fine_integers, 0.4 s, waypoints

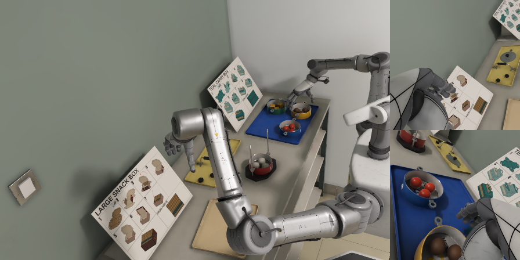R 490 -655 869, 0 0 -100, 77 64 0, 104, tips 8 -19 128, 25 122 130, 6 122 130, -11 122 126. L 603 349 1251, 0 0 -100, -87 50 0, 104, tips 9 10 133, 25 -112 135, 6 -113 135, -11 -113 131. Base. Camera 28 1085 1995, 47 -68 -56, -87 -48 -15
48988,-65497,86880,13305,28417,0,10370,780,-1902,12754,2524,12161,12951,613,12220,12974,-1134,12212,12602,60290,34885,125135,15738,-27171,72,10370,877,993,13308,2488,-11243,13486,650,-11259,13530,-1131,-11319,13130,0,0,0

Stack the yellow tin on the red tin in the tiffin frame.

48937,-65567,83959,13301,28424,3,10370,787,-1938,12717,2528,12157,12954,609,12218,12979,-1135,12214,12599,60280,34891,125138,15739,-27169,75,10370,877,993,13309,2488,-11243,13486,650,-11259,13530,-1131,-11319,13130,0,-11,-4
